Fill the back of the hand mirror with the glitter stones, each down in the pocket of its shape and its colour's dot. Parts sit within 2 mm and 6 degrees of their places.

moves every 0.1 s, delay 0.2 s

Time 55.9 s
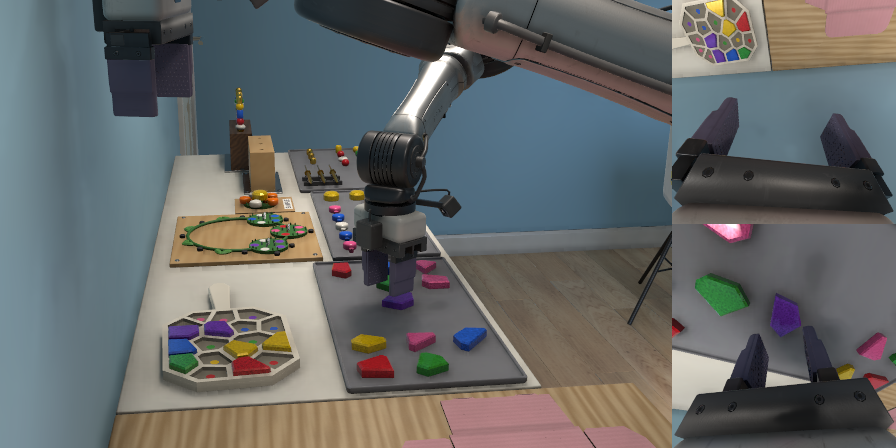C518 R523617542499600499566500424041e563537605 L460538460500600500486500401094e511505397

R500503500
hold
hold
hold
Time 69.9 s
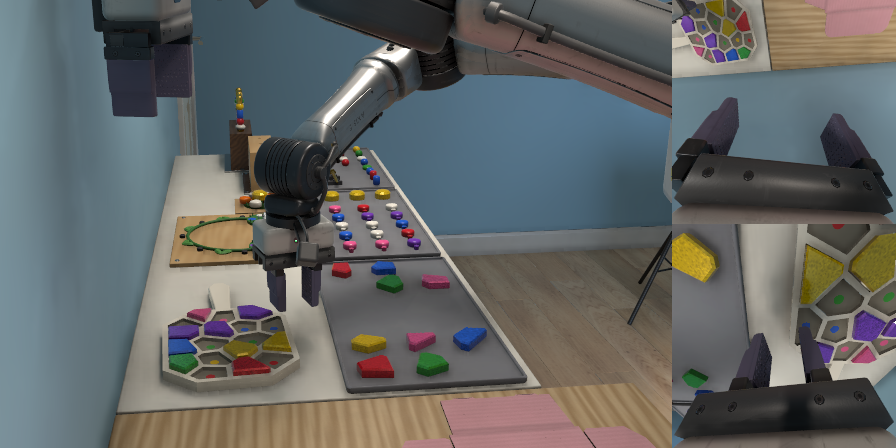C518 R489615523499600501408500461034e538538581 L460538460500600500486500401094e511504397

R568501486500535500500
R568502486499535500500
R565504487499534499500
R556507489500529499500
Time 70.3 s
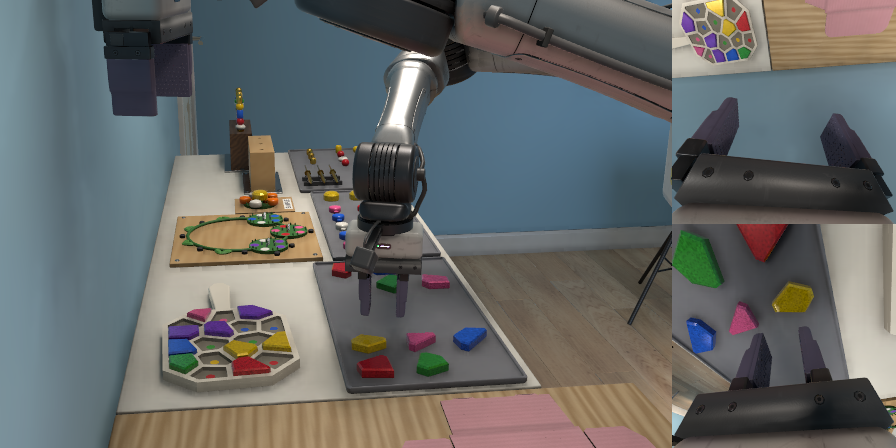C518 R521615516499600501402499517034e543538588 L460538460500600500486500401094e511504397

R543508491500522499500e500516498
R524507494500513500500
R509506498500506500500
R502505500
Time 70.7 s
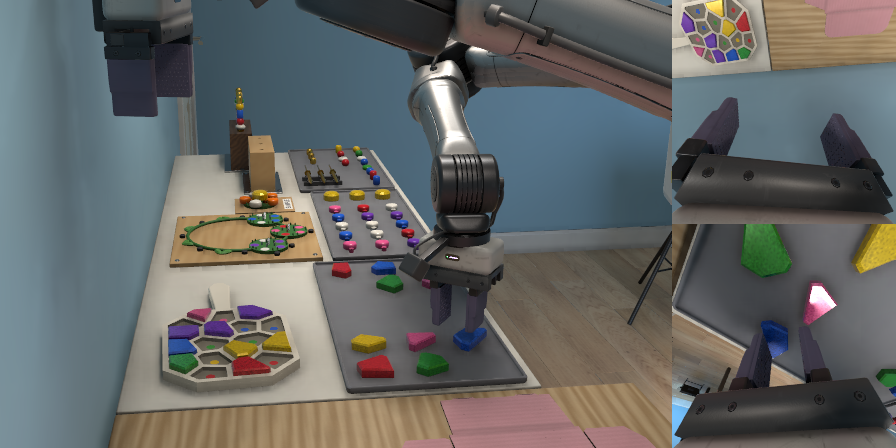C518 R543618512500600500415500553034e545545589 L460538460500600500486500401094e511504397

hold
R500501500
hold
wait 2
R500505500
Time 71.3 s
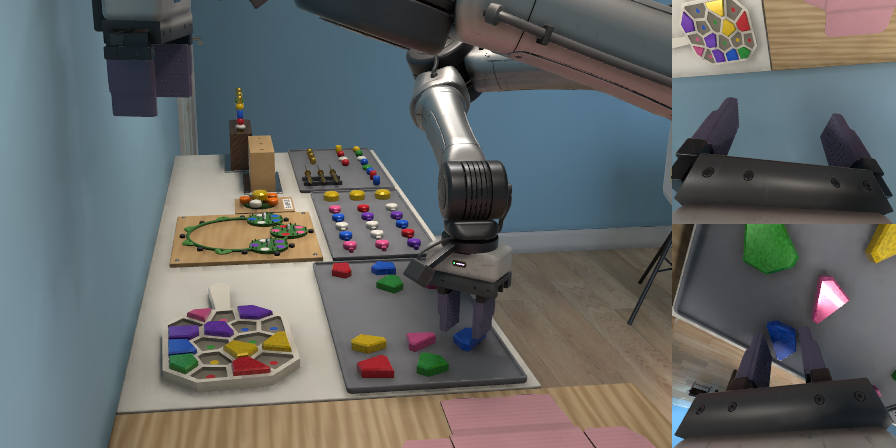C518 R544619511500600500417500555034e545547589 L460538460500600500486500401094e511504397

R500509501501499500500
R501508501
R500505500500500500488
hold
R500500500500501500500
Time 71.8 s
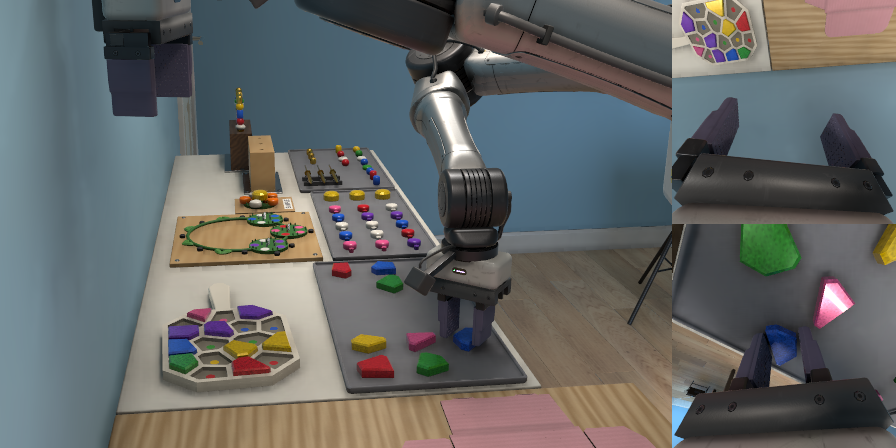C518 R544622512500600501416499554034e545549588 L460538460500600500486500401094e511504397

R500500500
hold
hold
R500500500500500500492
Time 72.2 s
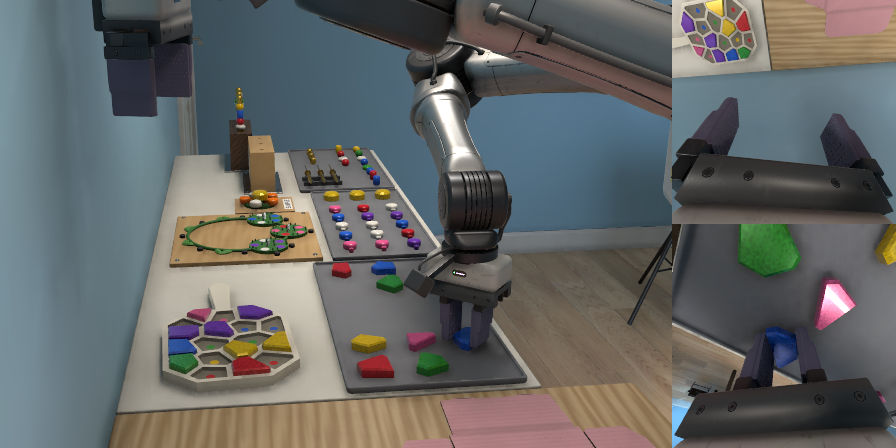C518 R544622512500600501417499555028e545549588 L460538460500600500486500401094e511504397

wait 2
R500493500
R498486500
R489482501500496500500
R478482503500492500500
R462485505500487500500e497477499
